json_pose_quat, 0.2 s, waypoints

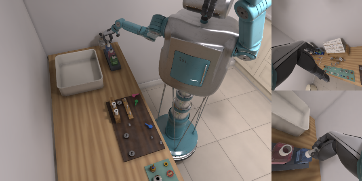R -149 -757 143, -7 -11 -99, 30 -95 9, 12, tips 15 32 124, 24 58 126, 6 59 126. L 415 60 867, 19 0 -98, -98 0 -19, 96, tips 15 12 123, 21 -106 124, 4 -106 125. Base. Camera 1007 134 1133, -59 -31 -75, -47 88 0
{"right": {"position": [-0.149, -0.757, 0.143], "rotation": [0.052, 0.986, 0.152, -0.041], "gripper": 0.012, "thumb": [0.015, 0.032, 0.124], "index": [0.024, 0.058, 0.126], "middle": [0.006, 0.059, 0.126]}, "left": {"position": [0.415, 0.060, 0.867], "rotation": [0.066, -0.704, 0.704, -0.066], "gripper": 0.096, "thumb": [0.015, 0.012, 0.123], "index": [0.021, -0.106, 0.124], "middle": [0.004, -0.106, 0.125]}, "base": [0.000, 0.000, 0.000]}

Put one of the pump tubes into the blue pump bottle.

{"right": {"position": [-0.149, -0.757, 0.135], "gripper": 0.000, "thumb": [0.015, 0.040, 0.122], "index": [0.023, 0.055, 0.125], "middle": [0.006, 0.053, 0.123]}}
